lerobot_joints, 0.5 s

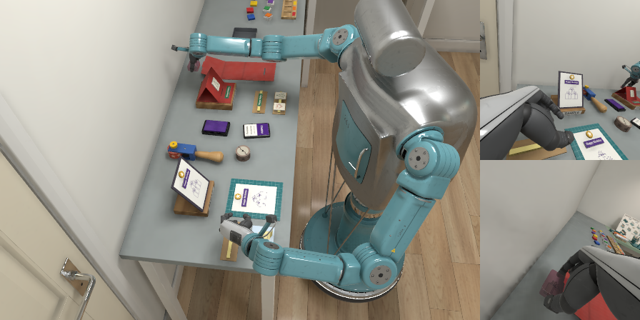R joints 54 47 -19 54 7 -90 104, 526 -671 68, 26 -12 -96, -43 -90 0, 27, tips 15 17 124, 15 72 125, 6 45 63. L joints 39 27 -20 87 84 -68 13, 534 109 106, -31 -76 -58, -93 38 0, 17, tips 15 -24 124, 15 -69 125, 7 -44 74. Torso joints 282. Base. Camera 632 724 1157, -12 -61 -78, -97 25 -5
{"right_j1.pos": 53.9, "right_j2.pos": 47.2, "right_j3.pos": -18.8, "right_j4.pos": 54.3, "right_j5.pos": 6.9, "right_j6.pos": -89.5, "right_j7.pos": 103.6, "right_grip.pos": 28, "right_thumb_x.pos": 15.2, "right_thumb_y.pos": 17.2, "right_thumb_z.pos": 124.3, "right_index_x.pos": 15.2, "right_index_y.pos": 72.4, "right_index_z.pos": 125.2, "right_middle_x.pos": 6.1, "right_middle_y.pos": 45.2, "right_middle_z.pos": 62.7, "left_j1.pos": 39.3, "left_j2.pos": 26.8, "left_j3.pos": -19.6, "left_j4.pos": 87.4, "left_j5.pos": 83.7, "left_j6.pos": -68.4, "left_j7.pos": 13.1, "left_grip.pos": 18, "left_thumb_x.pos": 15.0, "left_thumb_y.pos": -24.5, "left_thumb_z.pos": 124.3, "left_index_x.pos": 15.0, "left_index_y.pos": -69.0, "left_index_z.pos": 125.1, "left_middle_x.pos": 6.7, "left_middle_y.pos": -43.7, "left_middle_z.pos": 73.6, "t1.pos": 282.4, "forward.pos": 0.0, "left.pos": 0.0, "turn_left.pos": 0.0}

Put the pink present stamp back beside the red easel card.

{"right_j1.pos": 53.9, "right_j2.pos": 47.0, "right_j3.pos": -19.1, "right_j4.pos": 53.0, "right_j5.pos": 6.7, "right_j6.pos": -87.9, "right_j7.pos": 103.8, "right_grip.pos": 12, "right_thumb_x.pos": 15.2, "right_thumb_y.pos": 34.2, "right_thumb_z.pos": 121.3, "right_index_x.pos": 17.6, "right_index_y.pos": 56.1, "right_index_z.pos": 121.6, "right_middle_x.pos": 6.2, "right_middle_y.pos": 45.3, "right_middle_z.pos": 62.7, "left_j1.pos": 39.3, "left_j2.pos": 26.8, "left_j3.pos": -19.6, "left_j4.pos": 87.4, "left_j5.pos": 83.7, "left_j6.pos": -68.4, "left_j7.pos": 13.2, "left_grip.pos": 17, "left_thumb_x.pos": 14.8, "left_thumb_y.pos": -24.5, "left_thumb_z.pos": 124.8, "left_index_x.pos": 14.9, "left_index_y.pos": -69.1, "left_index_z.pos": 125.1, "left_middle_x.pos": 6.7, "left_middle_y.pos": -43.7, "left_middle_z.pos": 73.7, "t1.pos": 281.9, "forward.pos": 0.0, "left.pos": 0.2, "turn_left.pos": 0.0}
